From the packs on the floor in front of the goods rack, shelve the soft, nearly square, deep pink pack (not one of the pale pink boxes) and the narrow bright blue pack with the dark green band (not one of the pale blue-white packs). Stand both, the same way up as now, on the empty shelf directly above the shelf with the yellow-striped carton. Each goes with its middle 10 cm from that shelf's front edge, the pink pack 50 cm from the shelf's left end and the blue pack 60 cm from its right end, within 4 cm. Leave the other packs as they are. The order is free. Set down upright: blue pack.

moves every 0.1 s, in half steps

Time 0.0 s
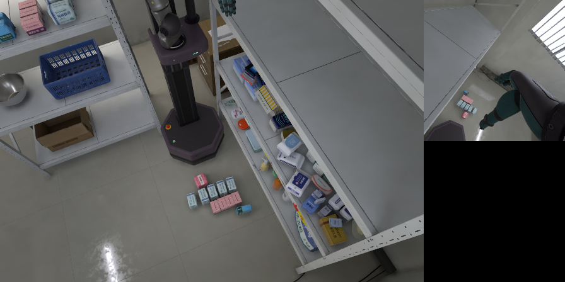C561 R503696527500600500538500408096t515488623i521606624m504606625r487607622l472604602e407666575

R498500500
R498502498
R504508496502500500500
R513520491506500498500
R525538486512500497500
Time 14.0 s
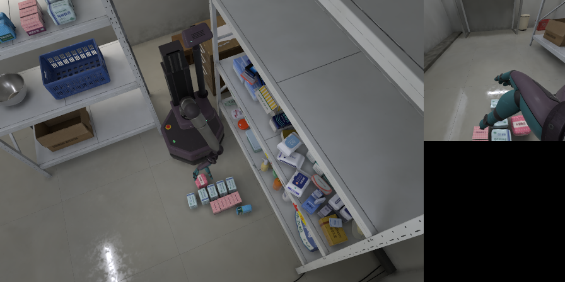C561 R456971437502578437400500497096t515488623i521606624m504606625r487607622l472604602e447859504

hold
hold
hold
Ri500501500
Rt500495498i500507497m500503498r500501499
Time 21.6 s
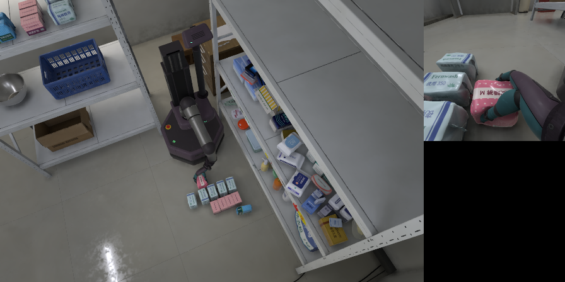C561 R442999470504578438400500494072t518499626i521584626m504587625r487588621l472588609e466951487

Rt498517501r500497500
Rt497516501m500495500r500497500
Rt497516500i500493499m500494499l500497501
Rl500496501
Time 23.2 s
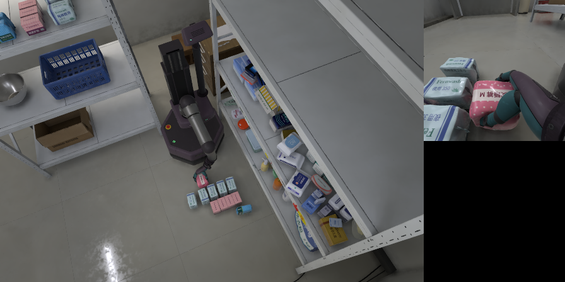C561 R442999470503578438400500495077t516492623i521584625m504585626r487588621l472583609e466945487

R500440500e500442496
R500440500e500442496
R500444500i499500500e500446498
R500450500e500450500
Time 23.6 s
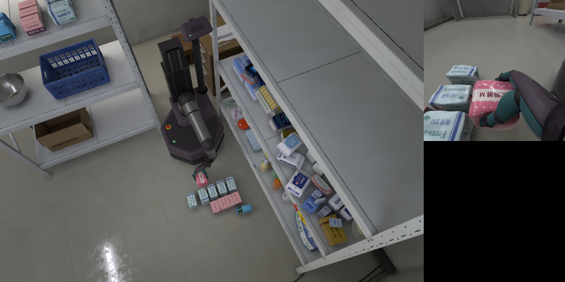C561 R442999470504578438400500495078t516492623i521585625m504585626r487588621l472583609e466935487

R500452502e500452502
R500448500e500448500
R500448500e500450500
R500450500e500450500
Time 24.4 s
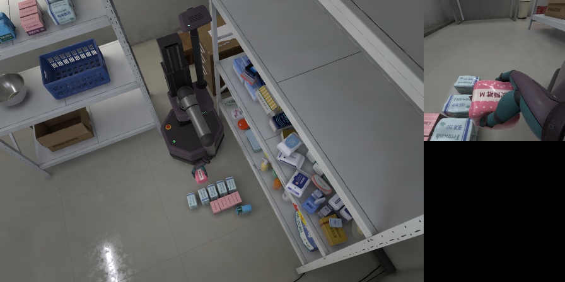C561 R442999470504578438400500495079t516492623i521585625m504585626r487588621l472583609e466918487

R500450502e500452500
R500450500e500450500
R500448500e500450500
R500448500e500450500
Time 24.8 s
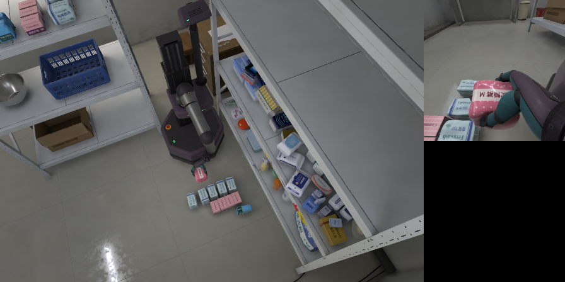C561 R442999470504578438400500495079t516492623i521585625m504585626r487588621l472583609e466910487

R498450500e500450500
R500450500e500450500
R500450500e500450500
R500450502e500450500
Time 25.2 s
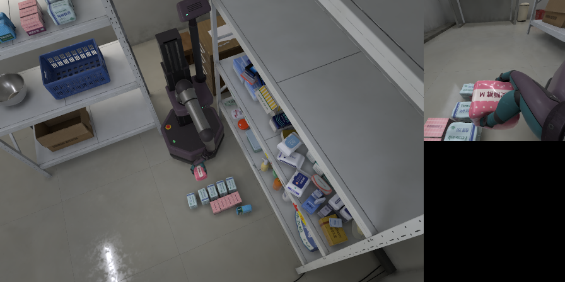C561 R442999470504578438400500495079t516492623i521585625m504585626r487588621l472583609e466901487

R500450500e500450500
R498450500e500452500
R498450500e500452500
R498450500e500452500
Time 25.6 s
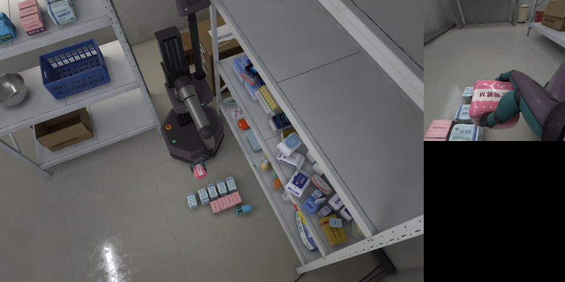C561 R442999470503578438400500495079t516492623i521585625m504585626r487588621l472583609e466893487

R500448500e500450500
R500446500e500448500
R500446500e500448500
R500446502e498448500
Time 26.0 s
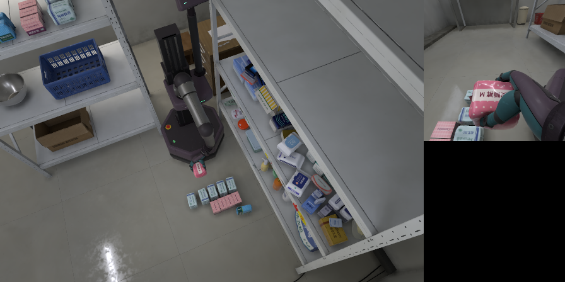C561 R442999470503578438400500495079t516492623i521585625m504585626r487588621l472583609e466884487

R500446502e498448500
R500446502e500446500
R498448500e500450500
R498450500e500450500
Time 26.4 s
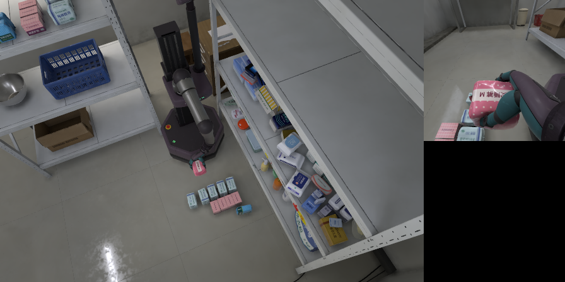C561 R442999470504578438400500495079t516492623i521585625m504585626r487588621l472583609e466875487

R498450500e500450500
R500448500e500450500
R500448500e500450500
R500450500e500452500
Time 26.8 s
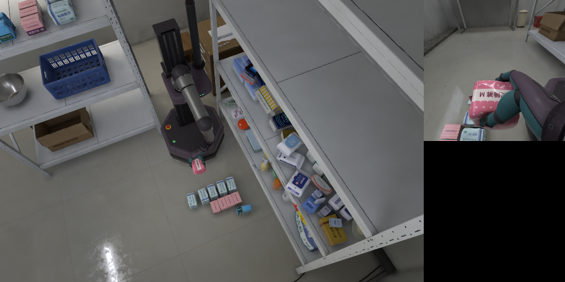C561 R442990470504578438400500495079t516492623i521585625m504585626r487588621l472583609e466867487

R500456502e500458502
R500466502e500466504
R500474502e500474504
R498484500
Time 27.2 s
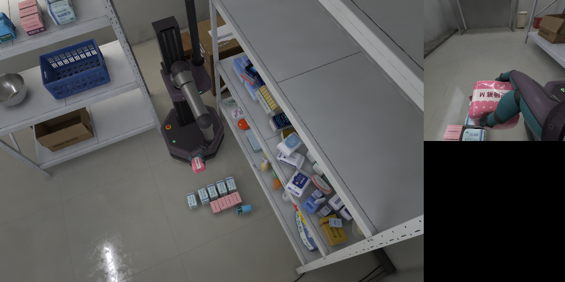C561 R442984470503578438400500495079t516492623i521585625m504585626r487588621l472583609e466860487

hold
R498496500
hold
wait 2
R508466495500496500500
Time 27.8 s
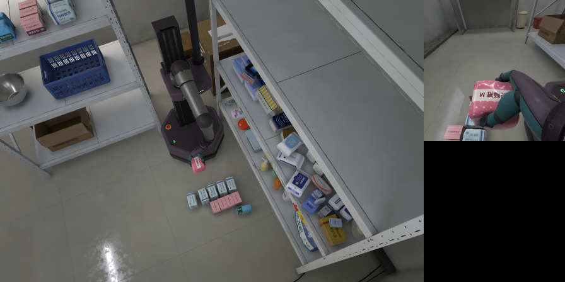C561 R442983470503578438400500495079t516492623i521585625m504585626r487588621l472583609e466859487

R517434487500494500500
R528398478500490500500
R530382476500490500500
R532372474500488500500
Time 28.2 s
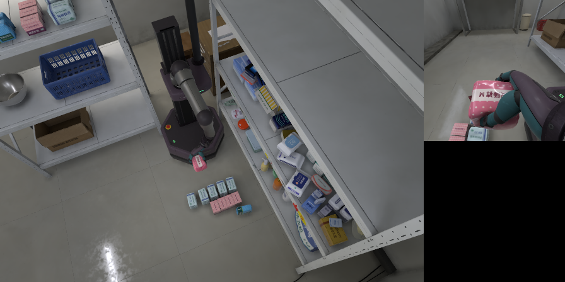C561 R446969467506579438401500490079t516492623i521585625m504585626r487588621l472583609e468846484

R534368472500488500500
R534368472500488500500
R534368472500488500500
R534370472500488500500
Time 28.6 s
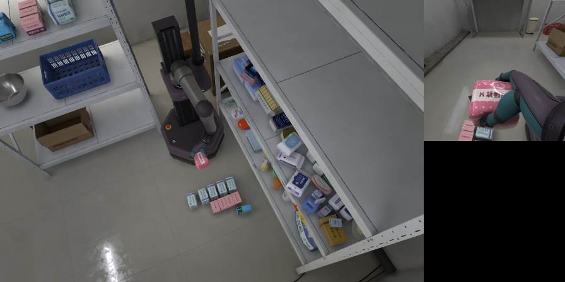C561 R452947462511579439401500483079t516492623i521585625m504585626r487588621l472583609e469822484

R534370472498488500500
R534370472498490500500
R534368472500490500500
R534368472500488500500
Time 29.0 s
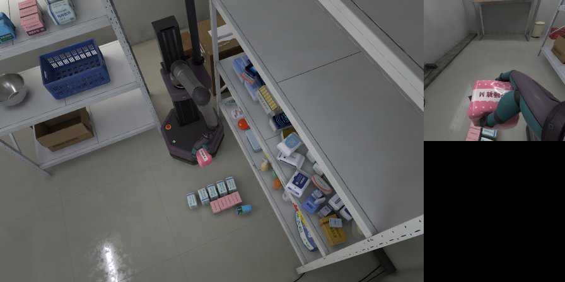C561 R458924457515579440403500476079t516492623i521585625m504585626r487588621l472583609e466800489

R534368472500488500500
R534370472500488500500
R534368472500488500500
R534370472500488500500
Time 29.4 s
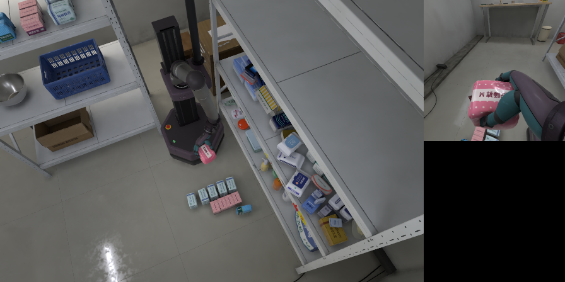C561 R465902453519579442405500469079t516492623i521585625m504585626r487588621l472583609e460778499

R532368472498488500500
R534370472498488498500
R534368472498488498500
R534368474500488498500
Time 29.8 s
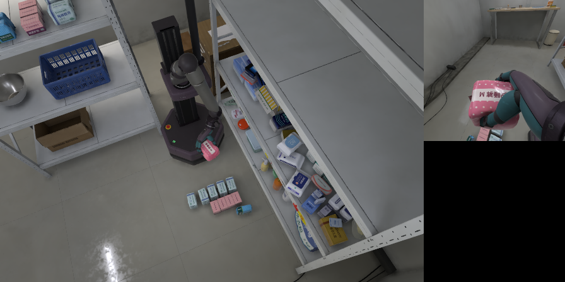C561 R471880448523579443407500463079t516492623i521585625m504585626r487588621l472583609e452763513

R534366476500488500500
R534366478500486500500
R534368478500486500500
R535368481500486500500
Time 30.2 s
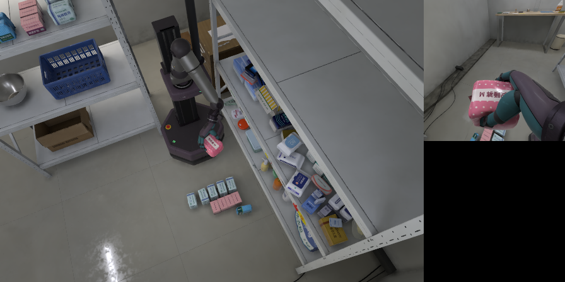C561 R477857444527579445410500456079t516492623i521585625m504585626r487588621l472583609e444753527

R535368484500486500500
R535366486500484500500
R535366490500484500500
R537366493500484500500
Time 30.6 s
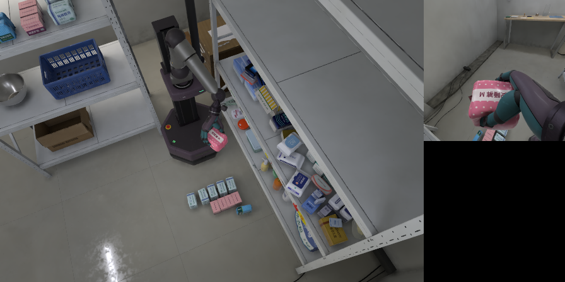C561 R484834441532579448415500448079t516492623i521585625m504585626r487588621l472583609e438748538

R536366495500482500500
R536366499500482500500
R534366500498480500500
R536366507498480498500
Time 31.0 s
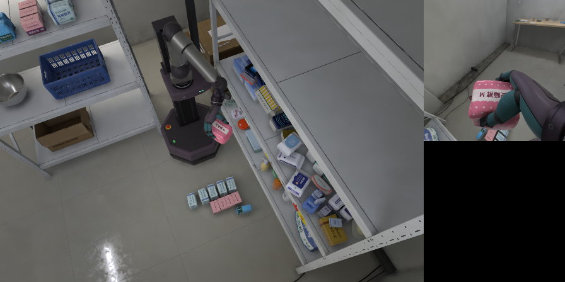C561 R491812440537579451420500440079t516492623i521585625m504585626r487588621l472583609e435746546

R535366509500480498500
R535366515500480500500
R535368517500478500500
R536368523500476500500
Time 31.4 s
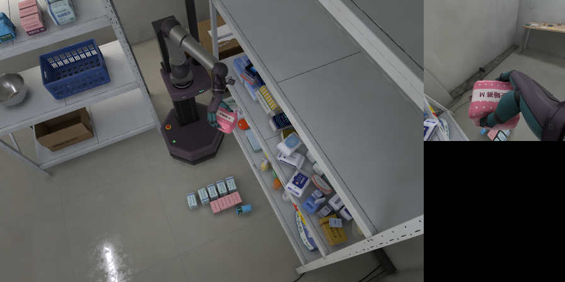C561 R497789442543579456428500430079t516492623i521585625m504585626r487588621l472583609e433745551

R536370527500476498500
R536370531500474498500
R538372535498474500500
R537372539498474500500
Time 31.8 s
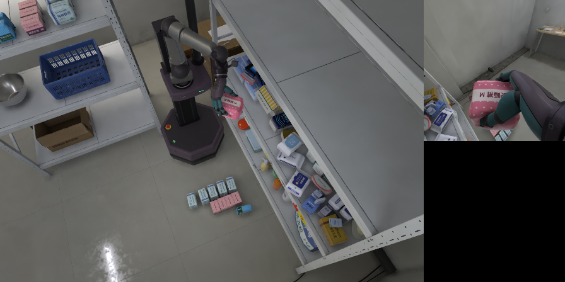C561 R504767447549579463439500420079t516492623i521585625m504585626r487588621l472583609e433745552

R537374541500474500500
R539374543500474498500
R541380547500472498500
R546388557500470498500
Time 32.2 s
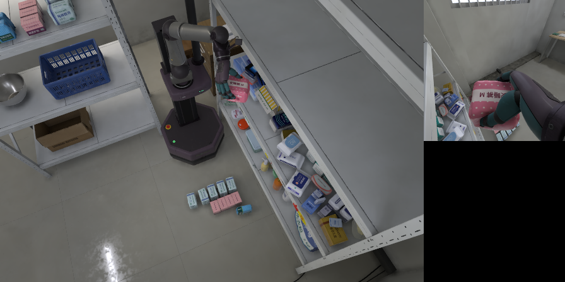C561 R512745454554579471452500412079t516492623i521585625m504585626r487588621l472583609e435745548

R551398570500470500500
R558414582500470500500
R565432593500470500500
R569454601500470498500
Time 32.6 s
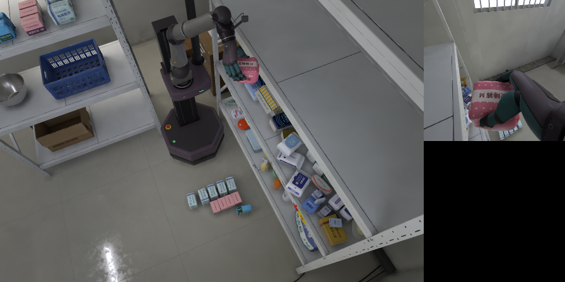C561 R522730468558579481469500405079t516492623i521585625m504585626r487588621l472583609e441747542

R570470609500470498500
R570488613500472498500
R570500615500474500500
R568508615500474500500
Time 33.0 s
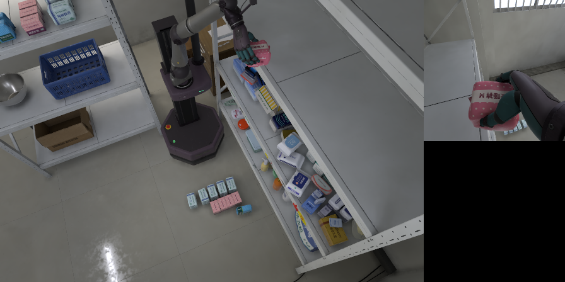C561 R535727487561579491485500401079t516492623i521585625m504585626r487588621l472583609e444747544

R568510615500474500500
R568512613500476498500
R566514611500476498500
R559522599500480500500
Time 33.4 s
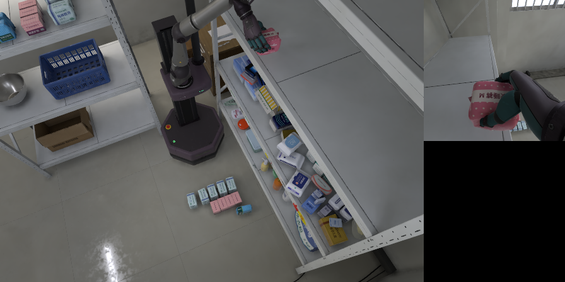C561 R548729506562579500499500400079t516492623i521585625m504585626r487588621l472583609e447747546

R548530584502482500500
R534540559500486500500
R521548542
R508550523500494500500
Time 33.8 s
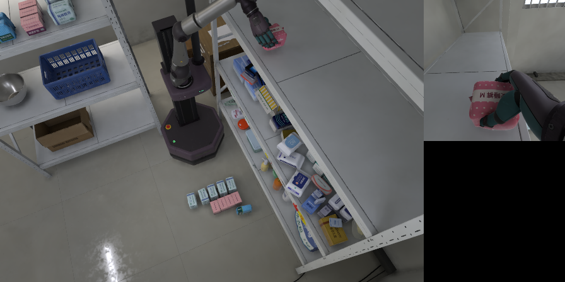C561 R556736518561579505509500400079t516492623i521585625m504585626r487588621l472583609e446747548

R503546512
R498530504
hold
R496502502
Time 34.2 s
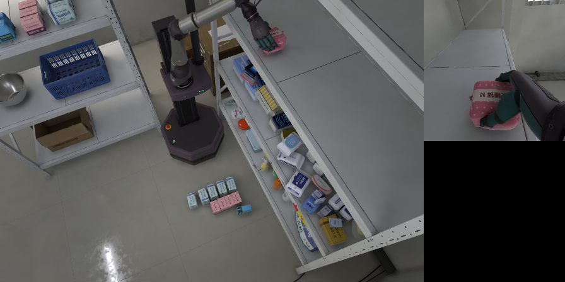C561 R556742520561579506510500400079t516492623i521585625m504585626r487588621l472583609e442746550

hold
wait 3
R494498502
hold
R494496502
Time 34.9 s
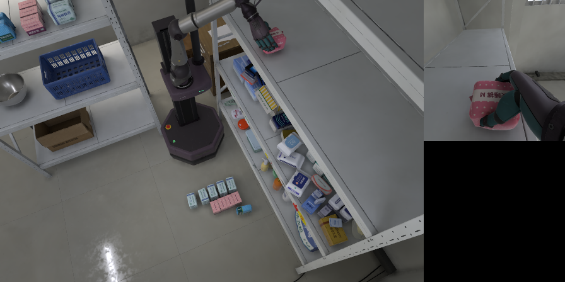C561 R556742520561579506510500400079t516492623i521585625m504585626r487588621l472583609e442746550

hold
hold
hold
R496500500
R496504500
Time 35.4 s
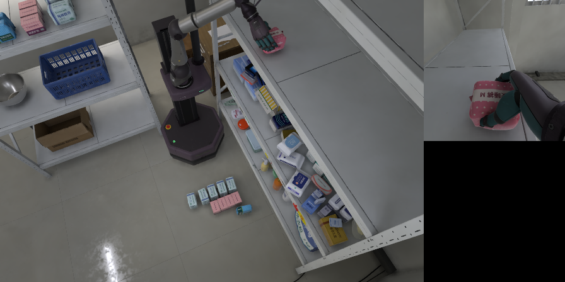C561 R556742520561579506510500401079t516492623i521585625m504585626r487588621l472583609e442746550

R496508500
R496510500
R496510500
R494512500
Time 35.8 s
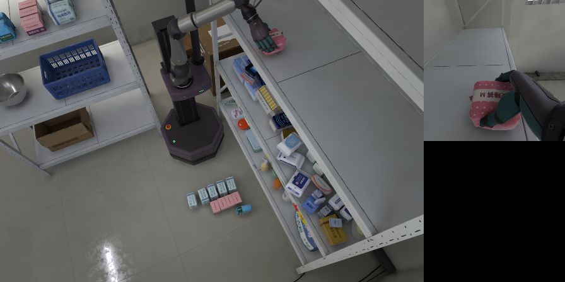C561 R556744520561579506510500400079t516492623i521585625m504585626r487588621l472583609e441745550

R494512500
R496512500
R496512500
R496512500
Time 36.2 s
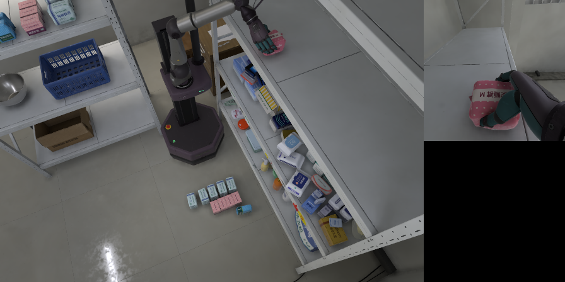C561 R556746520561579506510500401079t517492623i521585625m504585626r488588621l472583609e439745551

R496496502
Rt498506501
hold
hold
